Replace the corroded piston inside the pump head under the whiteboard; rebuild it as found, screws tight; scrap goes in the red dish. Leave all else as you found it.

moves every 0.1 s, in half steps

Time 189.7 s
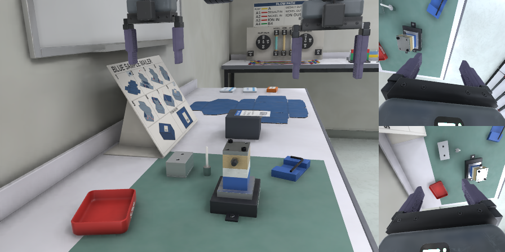C515 R486513432500600500597500476094e527465513 L567520403500600500597500476094e629459468

hold
B502500494
B508500481
B513500469
B513500468
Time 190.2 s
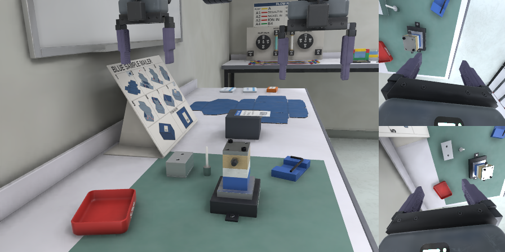C515 R480513435500600500595500470094e526465513 L559520401500600500595500470094e626459464

B508500480
hold
hold
hold
hold
hold
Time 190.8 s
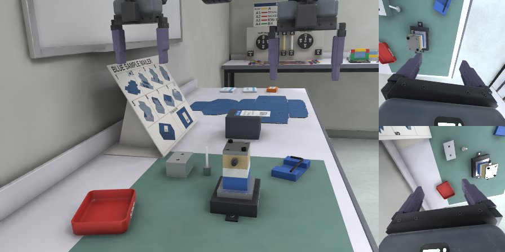C515 R478513437500600500595500468094e525465514 L556520401500600500595500468094e624459461

R500504500 L500504500
R500514500e500514500 L500514500e500514500
R500528500e500530500 L500528500e500530500
R501540502e500540500 L501540502e500540500
R500548500e500542500 L500548500e500540500
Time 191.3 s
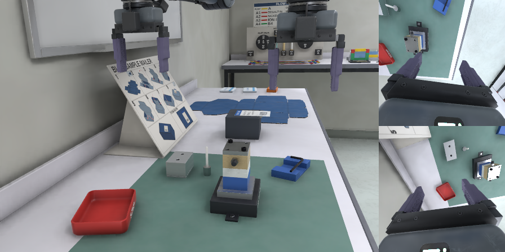C515 R478519437500600500595500468094e525470514 L556526401500600500595500468094e624465461

R500550500e500542500 L500550500e499540498
R500544500e500542500 L500544500e500540500
R500540500e500540500 L500540500e500540500
R500540500e500540500 L500540500e500540500
R500540500e500540500 L500540500e500540500
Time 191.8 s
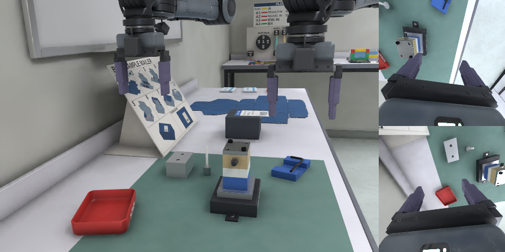C515 R478532437500600500595500468094e525481514 L556538401500600500595500468094e624476461

R500538500e500540500 L500538500e500540500
R500536500e500540500 L500536500e500540500
R500540500e500540500 L500540500e500540500
R500542500e500540500 L500542500e500540500
R500538500e500540500 L500538500e500540500
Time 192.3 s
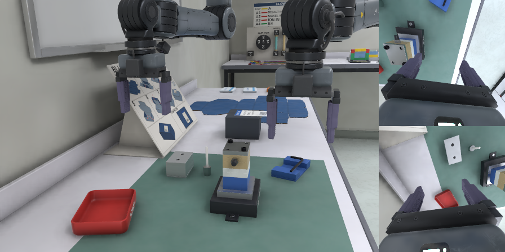C515 R478543437500600500595500468094e525492514 L556549401500600500595500468094e624487461

R500538500e500540500 L499538498e500540500
R500536500e500540500 L499536498e500540500
R500528500e500540500 L500528500e501540502
R500514500e499526498 L500514500e501526502
hold
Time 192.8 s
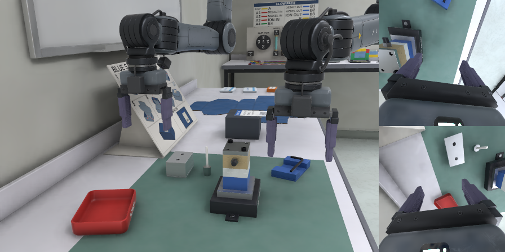C515 R478551437500600500595500468094e525502514 L556557401500600500595500468094e624497461

hold
hold
hold
hold
R500502500500538500500 L501502504494502509460
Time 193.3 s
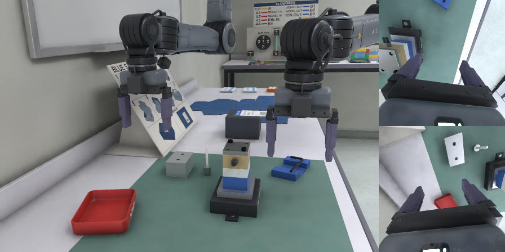C515 R478550437500600500593500464094e525502514 L556557400499600499595501468094e624497461

R500502500500574500500 L503504508487504516460
R501502502500588500500 L506508513483506521460
R500500500500590500500 L503506512479508526460
R500500500500588500500 L503504512479508529460
R500500500500588500500 L503504512478508527460
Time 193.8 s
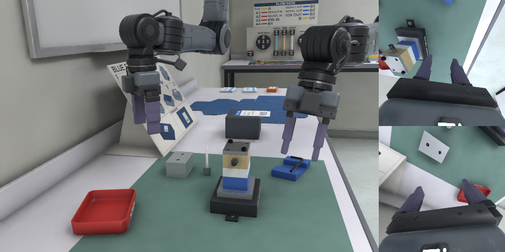C515 R478551437500600500536500407094e522502515 L557558404476595483590516460039e636501473

R500500500500588500500 L506506513478508527469
R504498495500582500460 L507504514478508527500
R516492477500560500460 L516504520480510528500
R532486454500536500460 L528502527485512527500
R544480436500528500500 L552502534496512519500
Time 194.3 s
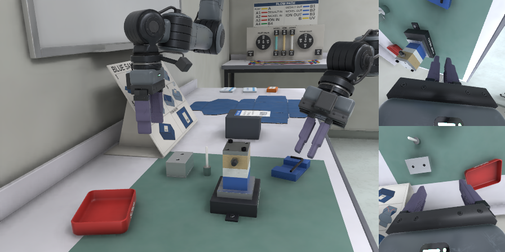C515 R483548430500600500479500402074e517501511 L562559410451582471580530448015e651502487

R551474426500530500460 L573502543511514509500
R554472422500532500460 L571502544524516500500
R552474421500534500468 L558502543532516493500e474502498
R552474421500534500500 L542502544534514489500e455506477
R550474425499532498500 L529502546532514490500e448506466
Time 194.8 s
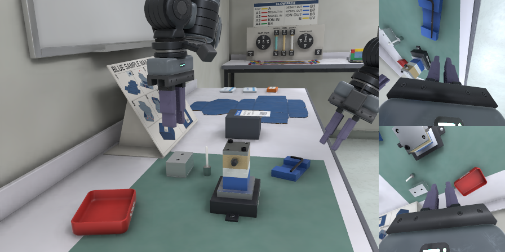C515 R497541408500600500449500414021e514496494 L579559422451587498574540446015e650502493

R538480442497524499500 L512500543529512493500e476506446
R529486461498516501500 L494494533523510494500e539502411
R521490471500512500500 L496500537523510491500e591492378
R514494481500508500500 L498516550528512491500e572486388
L493528553529512493500e529486418
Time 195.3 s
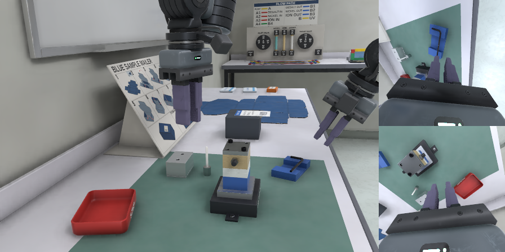C515 R504538399500600500438500421021e516493484 L578561434458588523571548449015e659501471

L480532542519508496500e510490450
L483534521e508494473
L493522507e505498489
L498508501e502498496
hold
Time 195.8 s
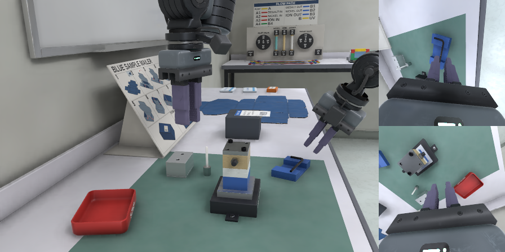C515 R503538400499600500439500421021e516493484 L575566438459587529571550450015e661499464

hold
L486524507e500498490
L473548514e492500488
L473548514e485502496
L479538512
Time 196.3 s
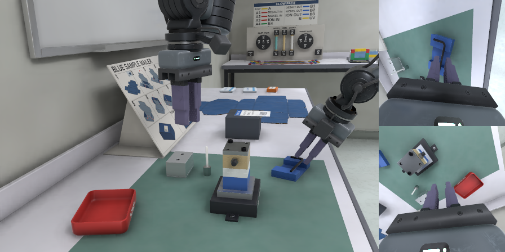C515 R503538400499600500439500421021e516493484 L570575441459586529571550450015e659499462

L485532510
L487526509
L492514506
hold
hold
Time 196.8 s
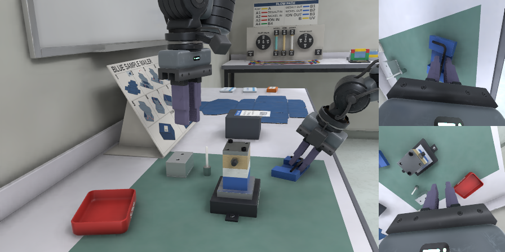C515 R503538400499600500439500421021e516493484 L568580442459586529571550450015e657500463

L502500499500500500485
L500500500
hold
hold
hold
hold
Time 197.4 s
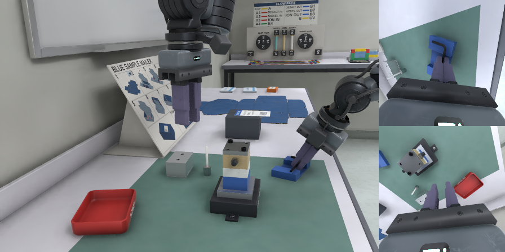C515 R503538400499600500439500421021e516493484 L568580442459586529571550450004e657500463

L500498500
L500484500
L499468498
L495452493501502502500
L487442487504506502500
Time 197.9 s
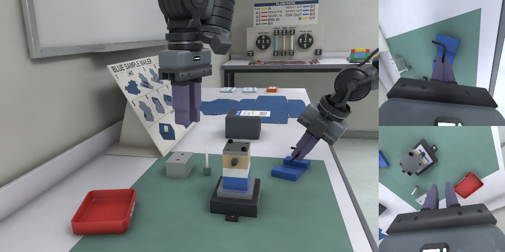C515 R503538400500600500439500421021e516493484 L568572442459586530570551450004e658500462

L470438470510512508500e473484431
R499498498 L456438453515518514500e465466391
L451438442516520516500e458452378
L452440443516520516500e451444386
L457450452515516514500e453444406
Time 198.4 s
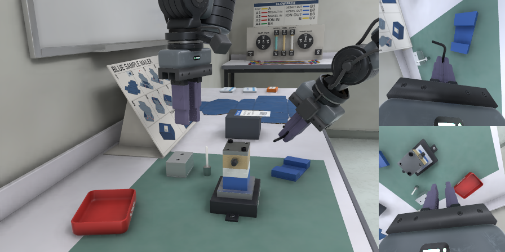C515 R503538400499600500439500421021e516493484 L556555429455576547554565447004e648490437

L467462462508516516500e465448427
L483480478488538528500e491452441
L495494493464560544500e508466458
L503500501456570552500
L501500502454572553500
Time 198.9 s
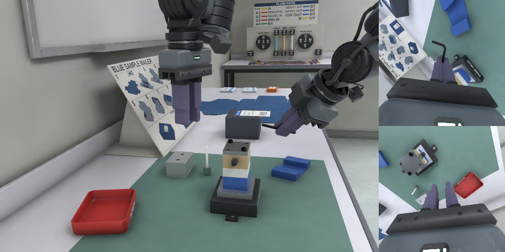C515 R503538400499600500439500421021e516493484 L553551425454571553498559419004e645479423

L499500498453570551500
L500500500453570551500
L501500502454572553500
L500500500454572553500
L499500498452572554500
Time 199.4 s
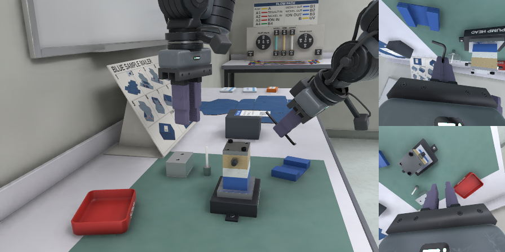C515 R503538400499600500439500421021e516493484 L553551425453571553427503432004e646475419

L500500500451572553500
L500500500453572551500
L500500500454572553500
L500500500454572553500
L500498500453572551500
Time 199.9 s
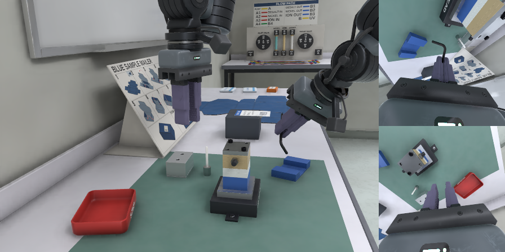C515 R503538400500600500439500421021e516493484 L553552425454571553417444503004e647469414

L500498500453572551500
L498496497457566551500
L485482481478546539500
L469464465500524524500
L453448449512516518500
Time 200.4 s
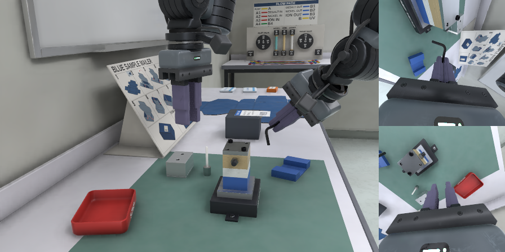C515 R503538400499600500439500421021e516493484 L548546420452565559453425546004e642463410

L450442444515516519500
L448450446516516520500e374450503
L452464448515512521500e370462523
L469488461507508514500e407488534
L489520483503504505500e451514531
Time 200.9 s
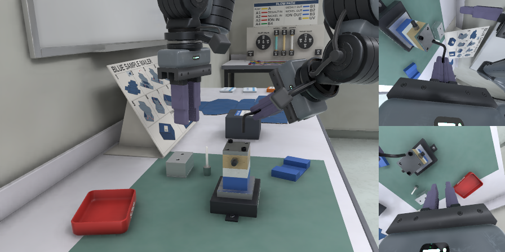C515 R503538400499600500439500421021e516493484 L537537407451551571471414541004e612454413

L501528497e480520521
Le496510508
hold
hold
hold
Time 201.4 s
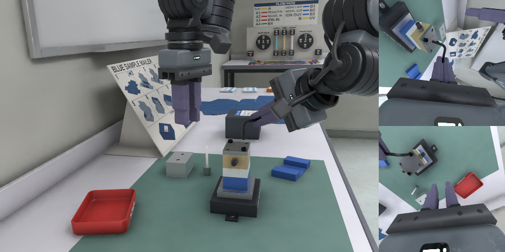C515 R503538400499600500439500421021e516493484 L537540407451550571471413541004e609456416

hold
L501506502
L502514503501498502500
L501518504
L502516503
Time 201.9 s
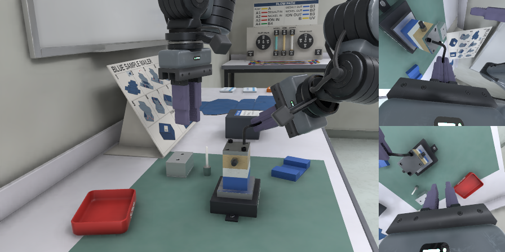C515 R503538400500600500439500421021e516493484 L537543408450549571471413540004e609458417

L501512502
L500510500
L500508500
L500508500
L500508500
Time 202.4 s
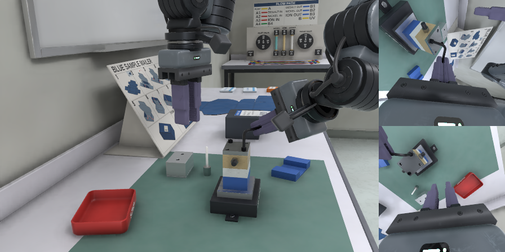C515 R503538400499600500439500421021e516493484 L537545408449549571472413540004e608460419

L498506501501496497500
L496510505501484497500
L492510510501472497500
L492508510501468497500
L493502507501468497500
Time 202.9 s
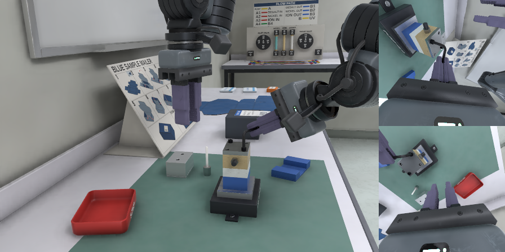C515 R503538400500600500439500421021e516493484 L535545409436548560465412533004e620462414

L495500506501466497500
L493500505502466499500
L493500505502466499500
L492500506502466499500
L491500504502466499500
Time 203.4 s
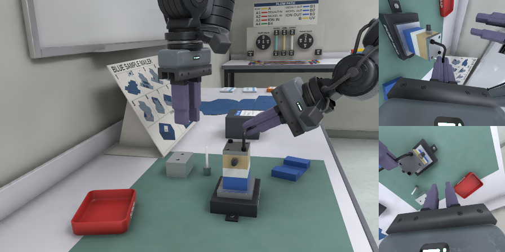C515 R503538400500600500439500421021e516493484 L532545411421549536456413521004e644475419

L492500503502466499500
L492500503502466499500
L492500503503466501500
L491500501501466502500
L491500501500466500500
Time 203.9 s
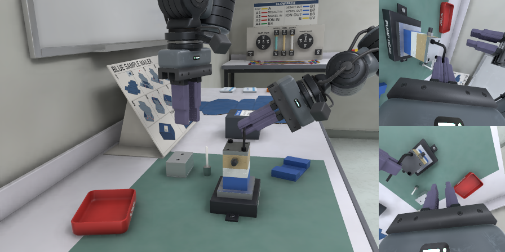C515 R503538400500600500439500421021e516493484 L529545411413549509452413506004e655484430

L491500501502468499500
L491500501503468501500
L490500500503466501500
L490500500502468499500
L496500501502482499500
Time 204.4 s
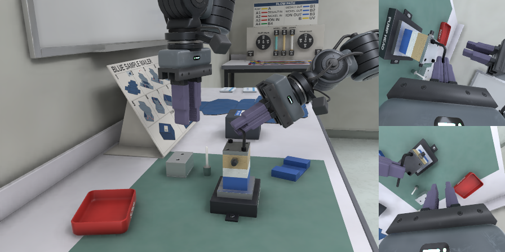C515 R503538400499600500439500421021e516493484 L526545410414549483452413491004e657492441

L499500503503494501500
hold
hold
L496500501500488500500
L492500498500478500500
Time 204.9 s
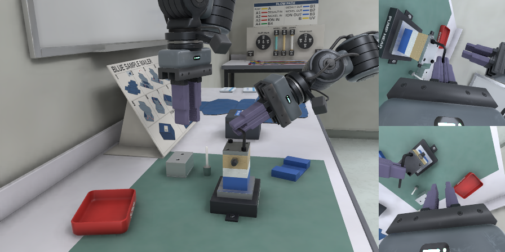C515 R503538400499600500439500421021e516493484 L526545410416549477453413487004e657493443

L491500497500474500500
L491500497502474499500
L492500496503472501500
L493498497501476502500
L497492499500490500500
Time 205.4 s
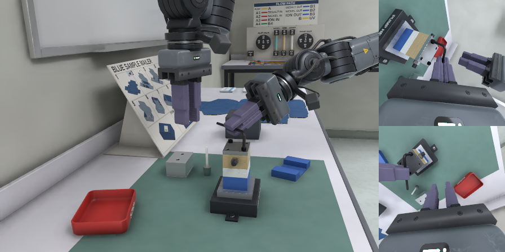C515 R503538400499600500439500421021e516493484 L524545409423549458457413476004e652497452

L502482503502506499500
L503470505502514496500
L504466502500516490500
L502472503501522487500
L502480506502528484500
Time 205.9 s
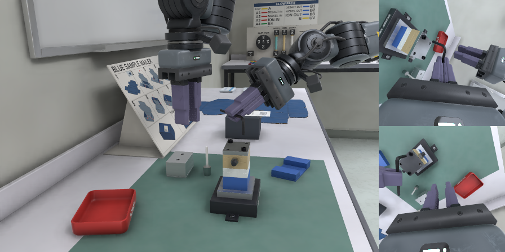C515 R503538400499600500439500421021e516493484 L524538410422555471447417483004e655495446

L506488508502530482500
L507488510502532484500
L506490508503534486500
L506492508504534488500
L506492508505534489500
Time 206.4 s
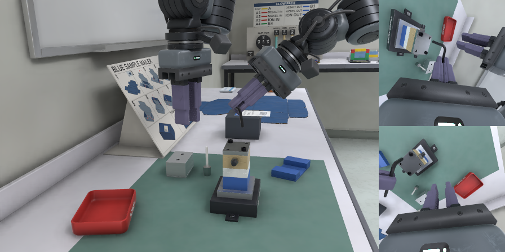C515 R503538400499600500439500421021e516493484 L526535413425566496434425500004e653488434

L507490510503534491500
L507490510503534493500
L507490510504536495500
L507490510506536498500
L506488508506534501500
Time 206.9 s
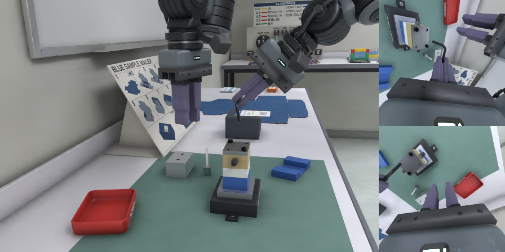C515 R503538400499600500439500421021e516493484 L528532415431569522434427519004e647480424

L507490510506534501500
L507490510507534503500
L507490510506534505500
L507492510507534507500
L507492510508534509500
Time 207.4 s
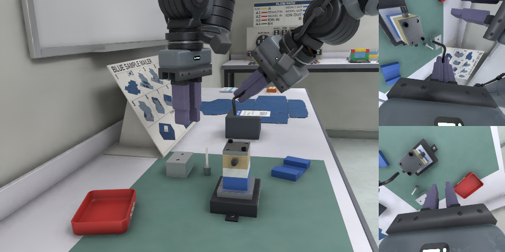C515 R503538400499600500439500421021e516493484 L530530418439563547447423534004e639473417

L506494508510532510500
L506496508509532513500
L507502510509530513500
L508518512509528513500e423458494
L506534508509524513500e406454508
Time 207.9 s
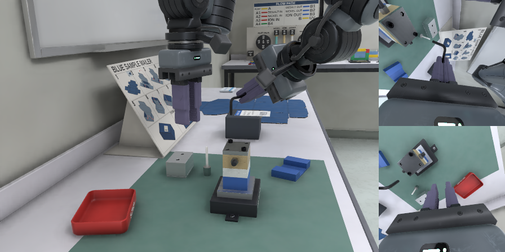C515 R503538400499600500439500421021e516493484 L532532421448551569468414539004e622463414

L503546501506512508500e410470520
L501552494
L503536498498500501500
hold
L501502497
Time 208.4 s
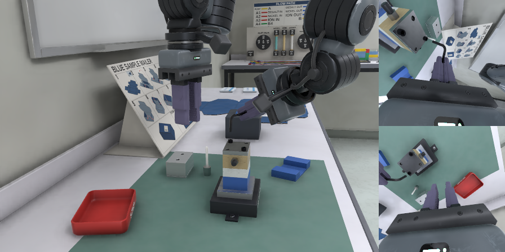C515 R503538400499600500439500421021e516493484 L532540420449549571472413540004e608460419

hold
hold
hold
Le512500492
Le523498484
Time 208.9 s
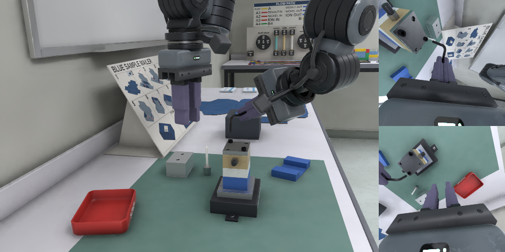C515 R503538400499600500439500421021e516493484 L532540420449549571471413540004e609460418

Le526498482
Le525496483
L500506500499502498500e509494492
L502520499497506492500e476492507
L499524498496506491500
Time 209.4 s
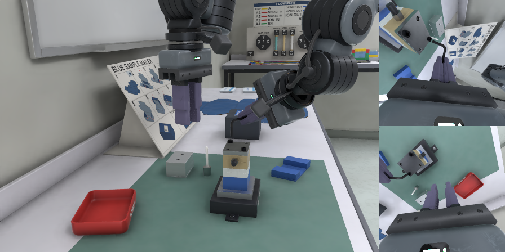C515 R504538400500600500439500421021e516493484 L533542420452551572470414541004e611458416

L496516498497504495500
L499510498
L500508500
L500506500
hold
